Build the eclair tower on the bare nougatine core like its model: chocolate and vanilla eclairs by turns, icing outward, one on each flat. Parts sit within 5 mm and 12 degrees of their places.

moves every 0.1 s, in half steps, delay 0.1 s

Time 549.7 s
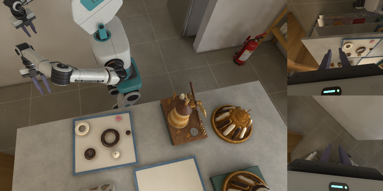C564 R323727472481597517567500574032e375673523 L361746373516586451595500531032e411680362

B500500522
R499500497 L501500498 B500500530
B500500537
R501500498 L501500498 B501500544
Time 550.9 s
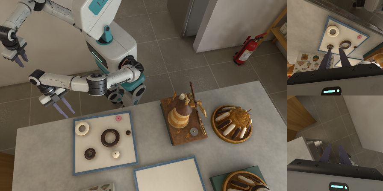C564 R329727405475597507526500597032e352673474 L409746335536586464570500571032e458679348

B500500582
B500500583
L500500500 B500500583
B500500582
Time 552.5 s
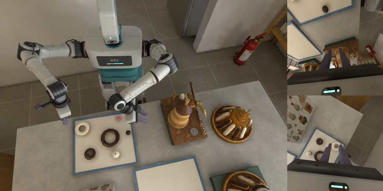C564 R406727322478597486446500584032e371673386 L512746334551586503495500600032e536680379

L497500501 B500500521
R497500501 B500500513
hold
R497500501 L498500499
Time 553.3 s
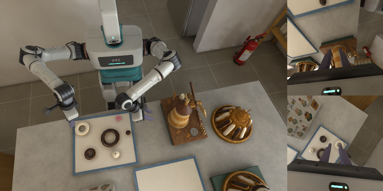C564 R412727320479597485442500582032e373673383 L517746336551586505491500600032e538680383

L520448505499508502500e509460533
L533424510500512504500e527460541
L544412511500514504500e538464547
L556402511501516505500e535456559
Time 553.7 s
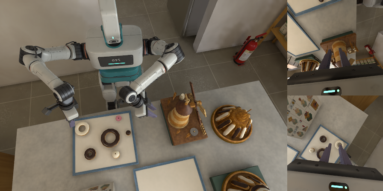C564 R412727320479597485442500582032e373673383 L524731338549587500499500600032e543671391

L562396512501518505500e536460562
L570398515501518507500e546474556
L577406514501520507500e549486551
L586414515501520507500
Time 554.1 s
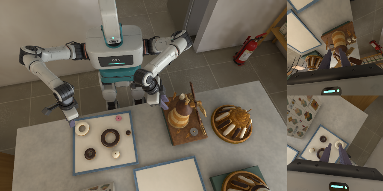C564 R412727320479597485442500582032e373673383 L539710341544590494513500599032e553665404

L591422515502520508500
L599436515504520509500e544502539
L609450514504520509500e541504542
L616468515504520509500e544512536
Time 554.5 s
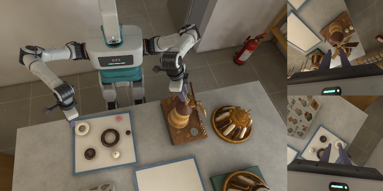C564 R412727320479597485442500582032e373673383 L560695344535593490528500596032e563665413

L618484515504520509500e545520530
L619502513504518509500e545526521
L619514513504516509500e540530514
L618530515506516510500e537534507
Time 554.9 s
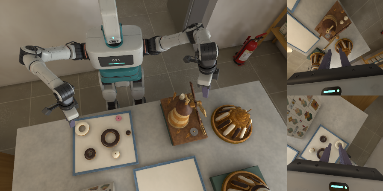C564 R412727320479597485442500582032e373673383 L586694347525596488541500591032e573671418

L615540513506514510500e532534500
L611552511507512508500e528534495
L607560510505510507500
L600572511505508507500
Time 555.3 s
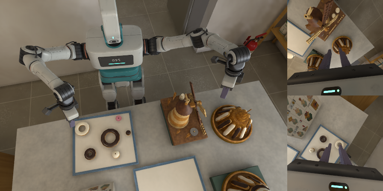C564 R412727320479597485442500582032e373673383 L611705350516598491550500587032e579678416

L591584510505504507500
L578596508504500505500
L565604507502496504500
L543614506501492503500
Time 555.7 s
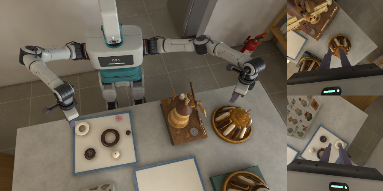C564 R412727320479597485442500582032e373673383 L628726352511599494550500587032e585689415

L523620504500488500500
L506624501499484497500
L491624500499482497500e535564540
L478624499498480496500e531568534
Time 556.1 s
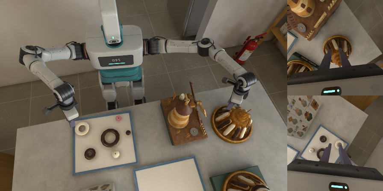C564 R412727320479597485442500582032e373673383 L630753352512599495540499592032e594702423

L473618499498478496500e522558531
L476606498498480496500
L480594495498484496500
L491574495498490499500
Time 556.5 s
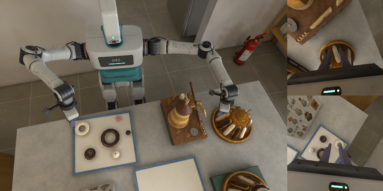C564 R412727320479597485442500582032e373673383 L625777352517599496526499597032e597712428

L502554497498494499500
L504528498
hold
hold
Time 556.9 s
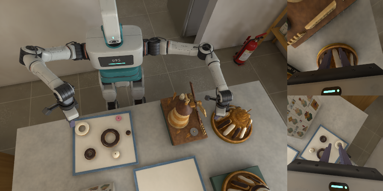C564 R412727320479597485442500582032e373673383 L626784351517598496523500597032e598713427

hold
hold
L506512497482494503500
L515522495467488506500
L522526494475490504500
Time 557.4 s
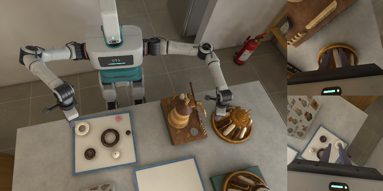C564 R411727320479597485442500582032e373673383 L627786351516598488520509598032e599717434

L521524491491496500500
L518526489498500496500
L517524491500500496496
L514514496
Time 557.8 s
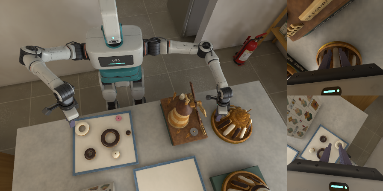C564 R411727320479597485442500582032e373673383 L631791349517597481517516597032e599718433

hold
L500500500498500499496
hold
hold
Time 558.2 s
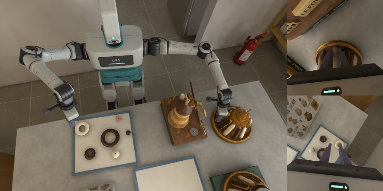C564 R412727320479597485442500582032e373673383 L632793348517597481518516597027e599718433

hold
L500500500500500500496
L502500501
hold
L500500500500500500496
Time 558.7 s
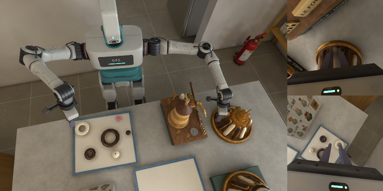C564 R412727320479597485442500582032e373673383 L632793348517596480518517597024e599718433

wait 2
L500494500
L497490501
L497492501
hold
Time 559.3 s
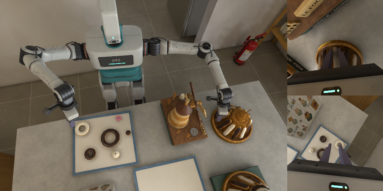C564 R412727320479597485442500582032e373673383 L632791349518596480518517597024e599718434

hold
L498498499513504501500
L497498498523508499500
L498502496519506499500
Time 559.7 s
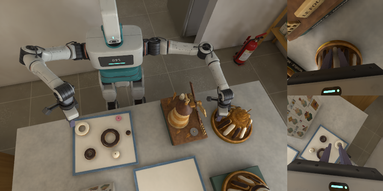C564 R412727320479597485442500582032e373673383 L631791348517598488520508598024e598716428

L503506499
L503508502
L503508499498500499510
L501506498500500500508
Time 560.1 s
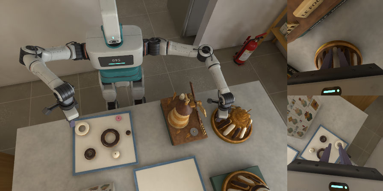C564 R412727320479597485442500582032e373673383 L632792348517598491521505598024e597716425

hold
hold
hold
hold
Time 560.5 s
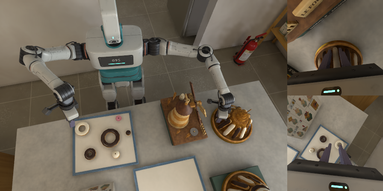C564 R412727320479597485442500582032e373673383 L632793348517598491521505598032e597716425

hold
hold
R479500497 L491484504
R455500495 L480466507
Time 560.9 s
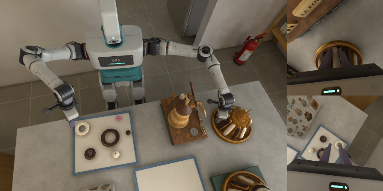C564 R410727320479597485442500582032e372673383 L631792348517598492521505598032e597716425

R432500494 L470444508500498500500
R421500494 L464426511504492505540
R415500491 L466406511508476514540
R418502490 L470388508511460525540
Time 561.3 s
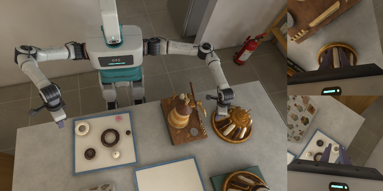C564 R394727318479597485442500582032e362677386 L624776351513599495513503599032e597712427

R429502492 L473382507507452532540
R446500494 L474382506500448532540
R471498498 L475382504496446532540
L474382501491446532540
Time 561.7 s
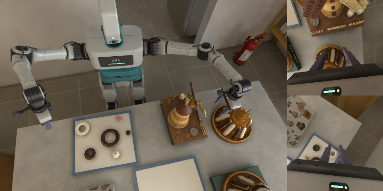C564 R382727317479597485442500582032e357679389 L619750352490599497474501597088e593704419

R500500500 L471384498489448531540
L470384497486448529500
L466384492481448529500e494464522
L461384492478450527500
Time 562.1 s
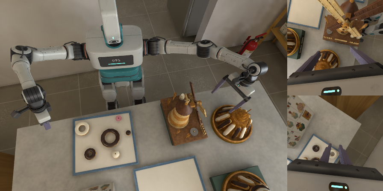C564 R382727317479597485442500582032e357679389 L612724351473594478438500579128e591696419

L455388490476454526500
L445392487474458525500
L428402482474466522500
L410416481474476517500
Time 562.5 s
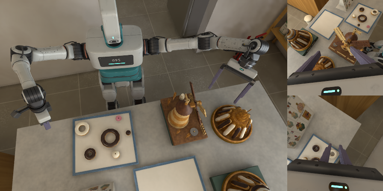C564 R382727317479597485442500582032e357679389 L599701348468582452417500556128e593695430

L392442480478486515500
L380468480483494513500
L374496479488500509500e510520519
L372518478493504505500e506514510
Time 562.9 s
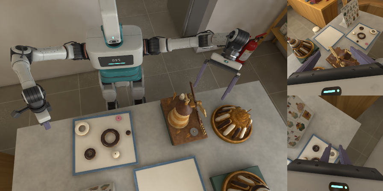C564 R382727317479597485442500582032e357679389 L574692344466572439413501550128e596700436

L374536479495506504500e504512505
L378548479498506503500
L383558479
L386564479502500501500
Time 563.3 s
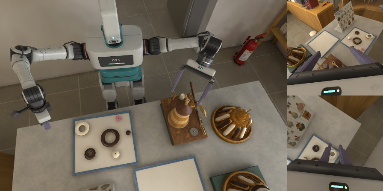C564 R382727317479597485442500582032e357679389 L548701340463570439415500552128e596701435

L390570479503496499500
L392574480504494498500e486474471
L396576480505490499500e481466464
L399576479505488499500e474460453
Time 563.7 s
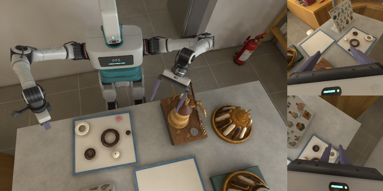C564 R382727317479597485442500582032e357679389 L524716336467572438412500547128e594696429

L401580480505486499500e464452442
L403582479504484498500
L405582480504484498500
L405582480505482499500
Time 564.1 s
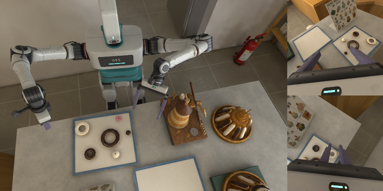C564 R382727317479597485442500582032e357679389 L503733332476574438407500537128e583685414

L408584480505480499500
L408584480505480499500e394466407
L411584479504478500500e381478409
L412588480504478500500e375498413
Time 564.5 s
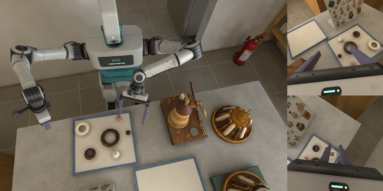C564 R382727317479597485442500582032e357679389 L483751328486577438402500522128e560678394

L412590480505478499500e370516417
L412592477505476499500e368534425
L414594477506476501500e370548437
L420594475506476501500
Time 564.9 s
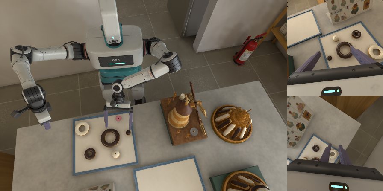C564 R382727317479597485442500582032e357679389 L464771324498580440400500504128e531684378

L435584477504480500500
L450570478503486499500
L470554480502490501500
L484538484
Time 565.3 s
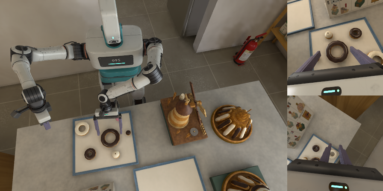C564 R382727317479597485442500582032e357679389 L452787320505582443400500492128e514696372

L494520490500498500500
hold
hold
hold
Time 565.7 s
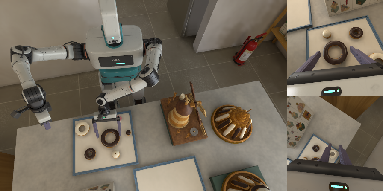C564 R382727317479597485442500582032e357679389 L451789319506582443400500491128e512698372

hold
L504504498500506500500
L507510495500512500500
L507520492
L502524492500502500496
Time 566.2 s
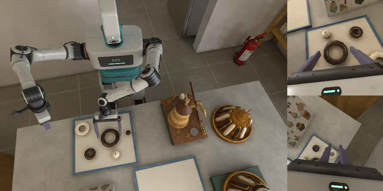C564 R382727317479597485442500582032e357679389 L452791318503582443400500496128e515699371

L499526493
L499526493
L501520494
L499512497499500502496
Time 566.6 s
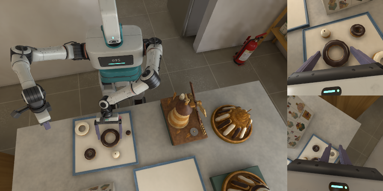C564 R382727317479597485442500582032e357679389 L453796316503582443400500496124e514703370

L498506499
L500504500500500500496
hold
hold
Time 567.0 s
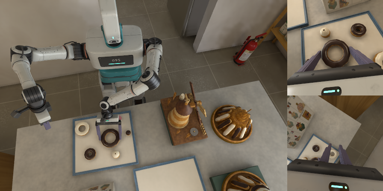C564 R382727317479597485442500582032e357679389 L452797316502582443400500496119e514704370

L500502500500500500496
hold
L500498500500500500496
L500482500
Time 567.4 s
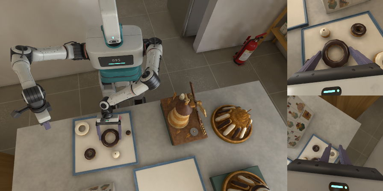C564 R382727317479597485442500582032e357679389 L452797316502582443400500496116e514703370

L502462501500500500496e507470508
L512438500
L528422500500498500496
L555408497
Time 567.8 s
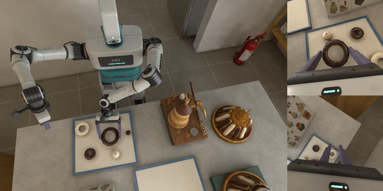C564 R382727317479597485442500582032e357679389 L455785316502582443400500496113e518695372

L577402498498496499496
L589400498498494499500
L595404499498494499496e585446544
L598406498498494499500e584452550
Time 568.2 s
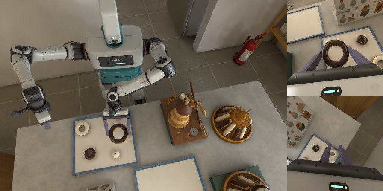C564 R382727317479597485442500582032e357679389 L474764316504581442400499492110e537683380

L599410499498494499496e583462552
L599412499498494499500e581472556
L601412500498494499496
L603412501498492499500
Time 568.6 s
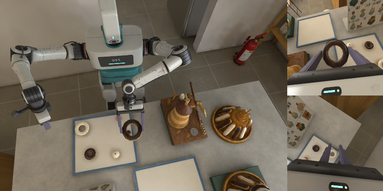C564 R382727317479597485442500582032e357679389 L495744315506580441401500489108e555677392

L603414501498492499496
L604416499498494499500
L606418500498494499496e552498555
L606420503498492499500e544498553
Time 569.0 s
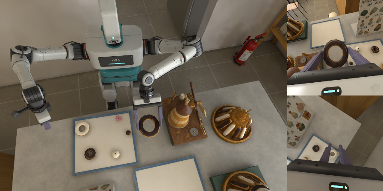C564 R382727317479597485442500582032e357679389 L518726316509579440401499484106e569676405

L609422507499492497500e539504548
L612426506499492497496e535508543
L613428507498492499500e531508538
L615434508500490500500e526510535
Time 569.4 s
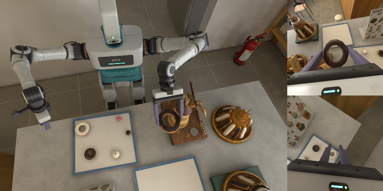C564 R382727317479597485442500582032e357679389 L542709317513579440402500479105e578678414

L619438510498490499496e522510531
L621446514499490497500e521510528
L625452516499490497500e518510524
L628464518500488500500e518512522
